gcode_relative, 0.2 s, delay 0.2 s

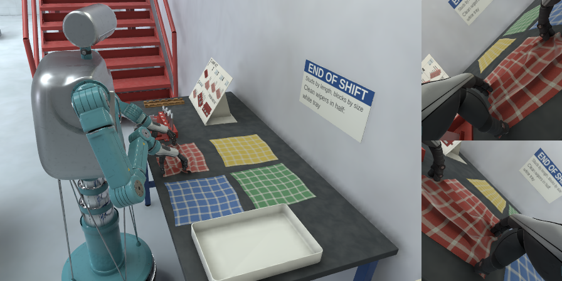R 336 -91 21, 12 0 -99, 99 -2 12, 76, tips 15 5 126, 21 97 125, 5 96 126. L 338 123 20, 12 0 -99, -99 1 -12, 78, tips 15 -4 125, 21 -97 125, 4 -97 125. Base. Camera 105 -1269 834, 28 83 -49, 95 -31 2

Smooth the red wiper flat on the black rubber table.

T1 G91 G1 X-7.2 Y0.5 Z0.9 A0.0 B0.0 C0.0 S88.2
T1 M100 (thumb) 0.0 -3.7 -1.0
T2 G91 G1 X-6.7 Y0.6 Z-0.4 A0.0 B0.0 C0.0 S85.9
T2 M100 (thumb) 0.5 3.6 -0.7
